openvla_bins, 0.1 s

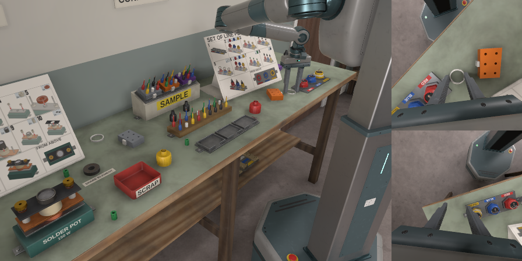R 772 -382 1631, 0 86 51, -94 17 -29, 60. L 464 -201 1562, 1 85 53, -98 11 -15, 47. Base. Camera 651, 0 -86 -52

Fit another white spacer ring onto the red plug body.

128 128 128 128 128 128 119 128 124 126 128 128 128 93 128 128 128
